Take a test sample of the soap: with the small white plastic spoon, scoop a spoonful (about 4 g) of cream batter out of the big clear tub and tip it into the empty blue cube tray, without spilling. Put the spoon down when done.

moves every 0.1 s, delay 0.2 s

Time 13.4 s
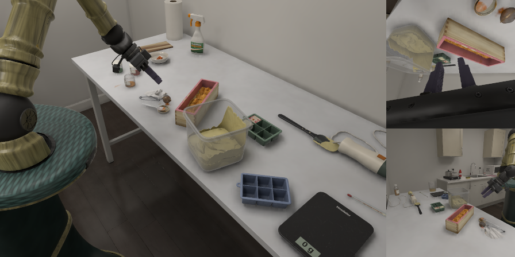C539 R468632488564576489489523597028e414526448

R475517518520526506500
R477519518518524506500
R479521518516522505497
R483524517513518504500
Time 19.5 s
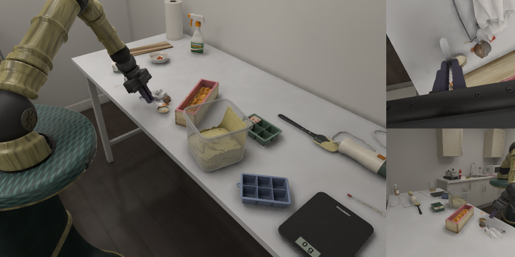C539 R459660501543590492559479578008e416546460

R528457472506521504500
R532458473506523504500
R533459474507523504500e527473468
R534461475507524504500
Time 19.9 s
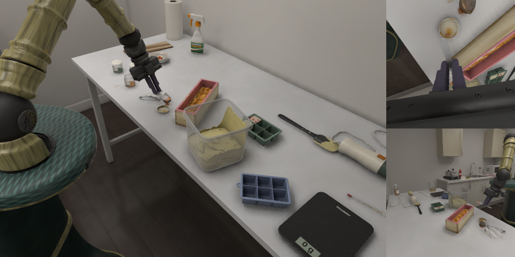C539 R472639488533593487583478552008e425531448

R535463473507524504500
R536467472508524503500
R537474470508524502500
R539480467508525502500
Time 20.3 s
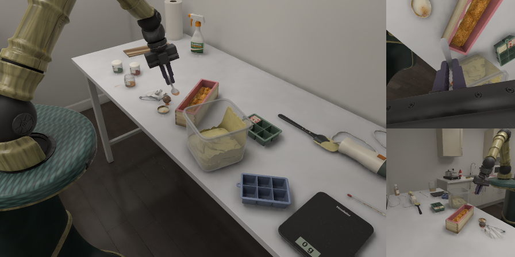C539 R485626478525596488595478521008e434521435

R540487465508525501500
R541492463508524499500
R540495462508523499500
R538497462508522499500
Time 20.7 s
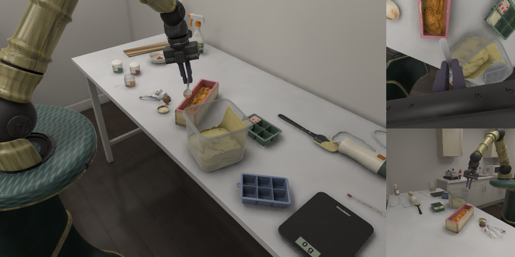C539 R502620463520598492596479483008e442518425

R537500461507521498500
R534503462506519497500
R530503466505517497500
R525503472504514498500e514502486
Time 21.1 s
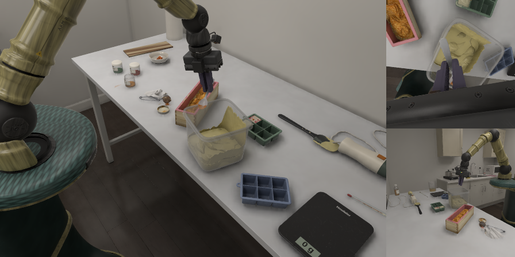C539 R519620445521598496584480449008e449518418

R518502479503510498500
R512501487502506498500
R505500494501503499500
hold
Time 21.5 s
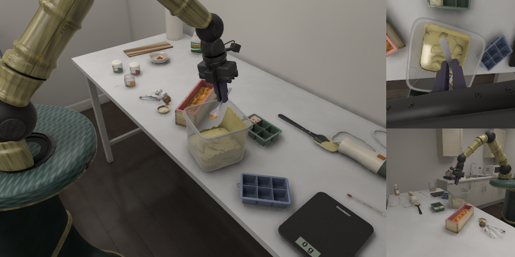C539 R526621437523597498576481438008e454519413

hold
R500505500
R500511501e502505506
R500520502501499500500e504509509
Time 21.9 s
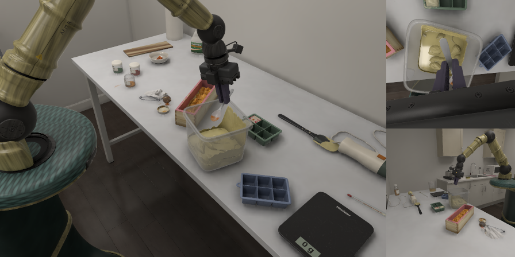C539 R526621437523597498575481437008e454519413

R499529502501498499500
R499537501502498499500
R499541502502498499500
R500542502502498499500
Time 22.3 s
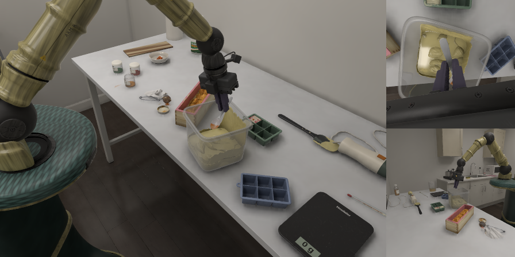C539 R526635438524597500577482438008e458524417

R499540502501498499500
R498535501501499499500
R498529500501499499500
R498522498500499500500
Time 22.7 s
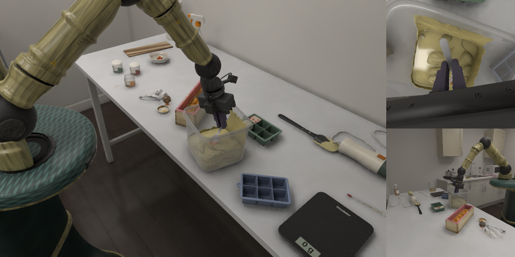C539 R526652439525597502578482440008e464533420

R498517496499500501500
R497512495498500501500
R496510494497500502500
R496507495496500502500
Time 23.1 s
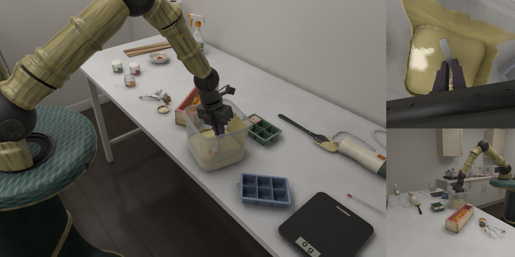C539 R525659437524597501578481441008e467538422

R497505496496500502500
R497501496495500503500
R498497495493500504500
R498492496492500505500
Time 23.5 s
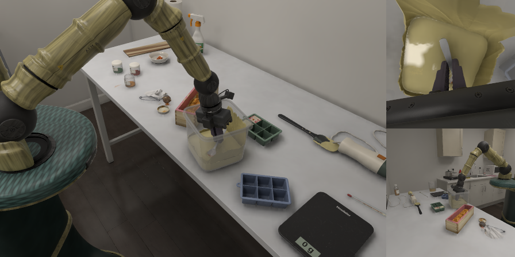C539 R524661435520598494579481442008e467541425

R497487497492500505500e491500512
R497481497494500504500
R498477498496500503500
R500471498
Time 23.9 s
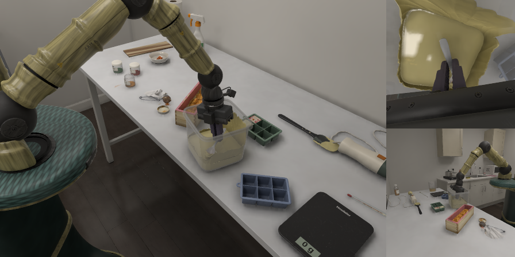C539 R523654434513598484580480444008e463540429

R501465500499500500500
R501458501
R500455502
R501458502501500500500
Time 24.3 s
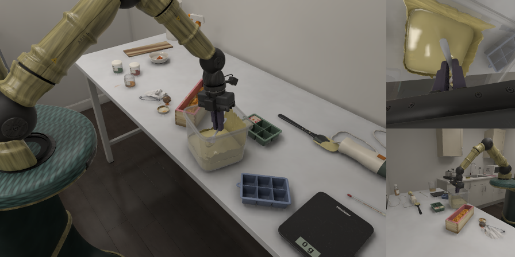C539 R523641433513598483581480444008e458533427

R501464501
R501474501501500499500
R501483501
R500492501
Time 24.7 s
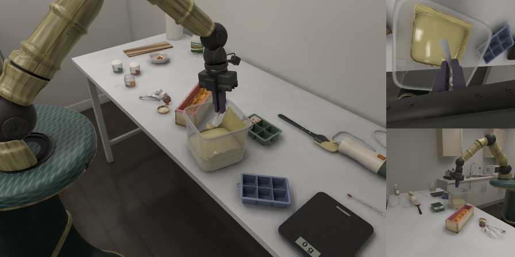C539 R523625434514598484580480444008e453525423

hold
R500500500
hold
hold
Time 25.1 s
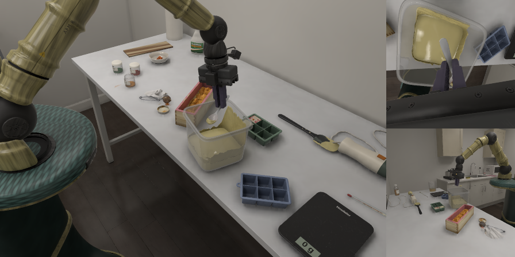C539 R523624434514598484580480444008e453524423

hold
hold
hold
R504499495501498500500
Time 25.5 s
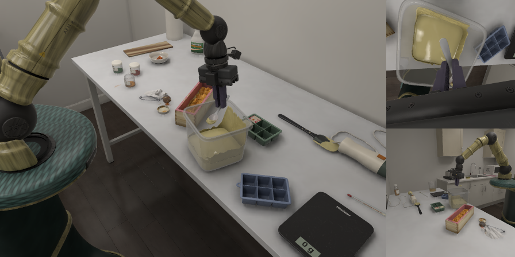C539 R523624434514598484580480444008e453524423

R511499489502496499500
R520498480504494499500
R527497473505491498500
R534497466507489497500
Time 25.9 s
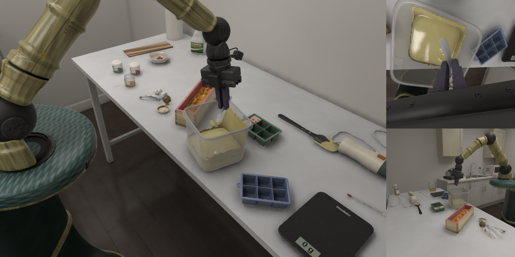C539 R528623430515598488583481448008e456523418

R538498462508487497500
R537502463509488496500
R532508468510489496500
R524517474511491497500
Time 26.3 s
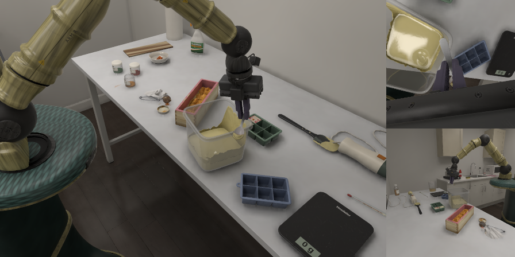C539 R543623415521598502590482461008e466524401

R519524477512493497500
R516529480512495497500
R514531483512496497500
R511528486512496497500e519525452
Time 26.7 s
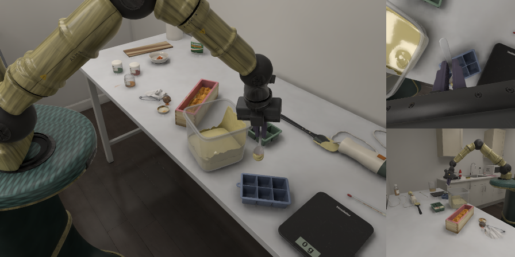C539 R553634404524594523594484469008e476531383

R510523487510496497500e514524456
R507516490507497498500
R504511495505499499500
hold
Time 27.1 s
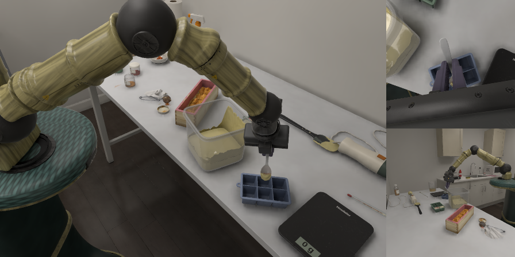C539 R557643399526590536594485471008e482541366

hold
hold
hold
hold
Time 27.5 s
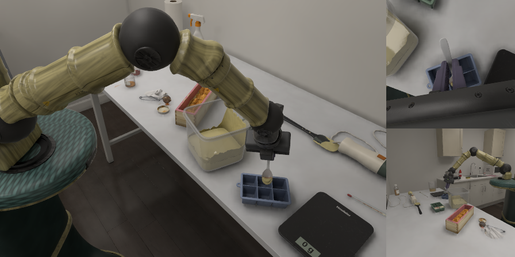C539 R557644399526589537594485471008e483542364

R500500499
hold
hold
hold
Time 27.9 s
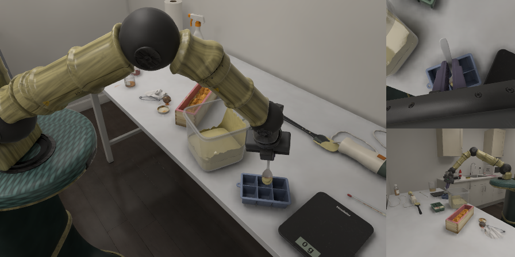C539 R557644398526589537594485471008e483542364

hold
hold
hold
hold
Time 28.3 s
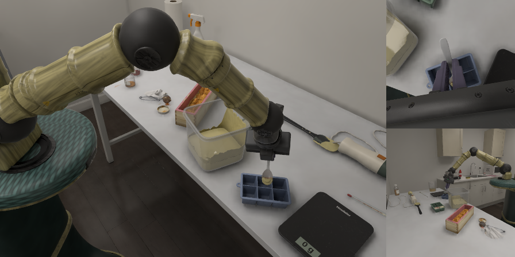C539 R557644398526589537594485471008e483542364

hold
hold
hold
R499499499503499500500
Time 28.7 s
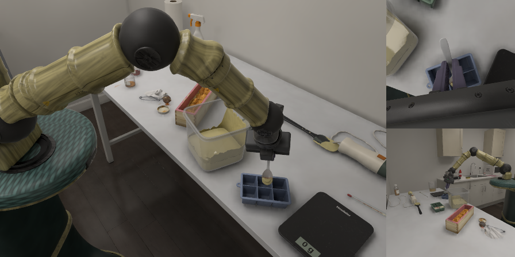C539 R557644398526589537594485471008e483542364

R499498497507499499500
R499496493513500498500
R498495491518500497500
R498494488522500497500
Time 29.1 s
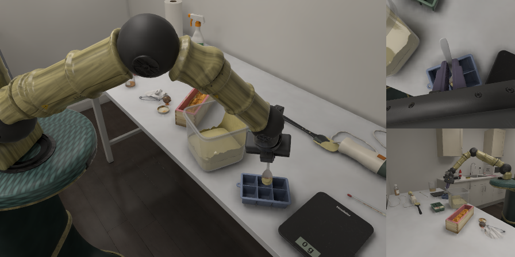C539 R557643397527585546594486470008e482544355

R498493485526500496500
R498493484527500496500
R498494484526500496500
R498495486524500496500
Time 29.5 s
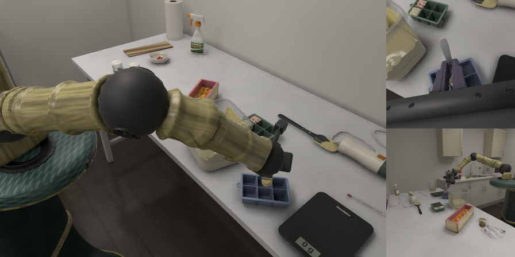C539 R556641390531559575594494466008e478559328

R497497487521500496500
R498499488518500497500
R498500489516500498500
R498501490516500498500
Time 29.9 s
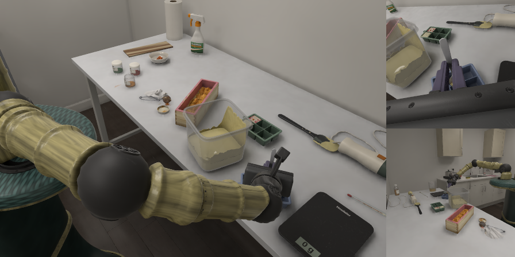C539 R555640385534535587593499465008e473577313

R498501490515500498500
R498501490515500498500
R498501491515500497500
R498502491515500497500
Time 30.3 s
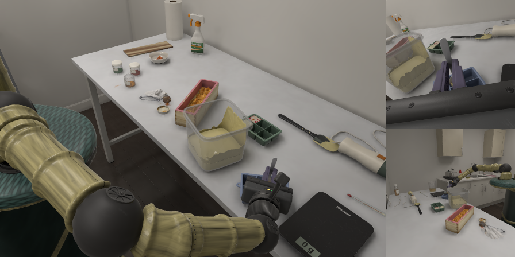C539 R554640380534511593594504465008e469592308

R499502491514500498500
R499502492512500499500
R499501494510500499500
R499500496507500499500
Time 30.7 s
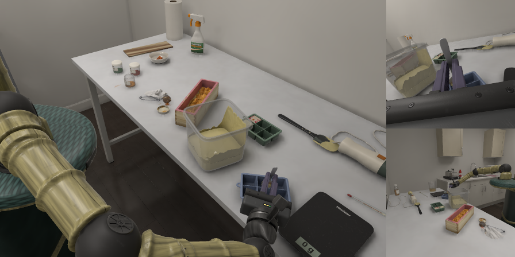C539 R554641377534492594594508466008e468605308

R499500497505500499500
R499499498504500499500
R500499499503500499500
R500498499503500499500
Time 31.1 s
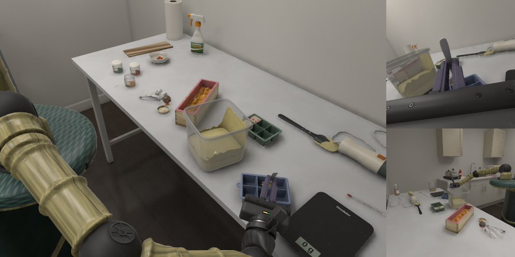C539 R553641376534485593594509467008e467610309

R500499498503500500500
R500499498503500500500
hold
R499498499502500499500
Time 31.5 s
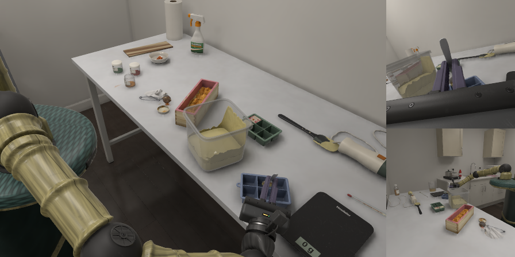C539 R554641375534481592594510467008e467612309

R499498498503500499500
R499499498503500500500
R500499498503500500500
R500499498503500500500
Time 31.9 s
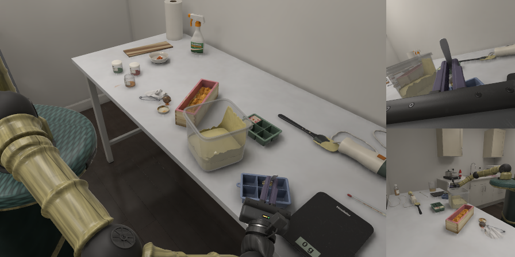C539 R553640374534477591594511468008e467614309

R500499499502500500500
hold
R499499500501500499500
hold
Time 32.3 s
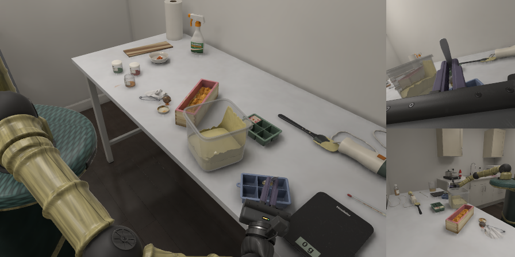C539 R553640374534475591594512468008e467615310

hold
hold
hold
hold
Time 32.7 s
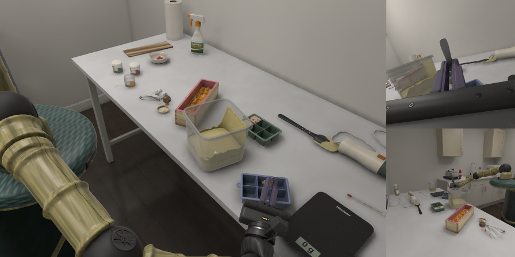C539 R553640374534474590594511468008e466616310

hold
hold
hold
hold
